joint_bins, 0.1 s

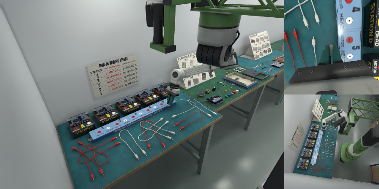R joints 76 68 -119 88 -92 58 -83, 699 -105 74, -3 33 -94, 100 9 0, 12. Torso joints 535. Base. Camera -83 594 812, 73 -43 -53, -54 -84 -5

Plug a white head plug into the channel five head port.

115 137 125 134 111 131 148 0 128 128 128 128
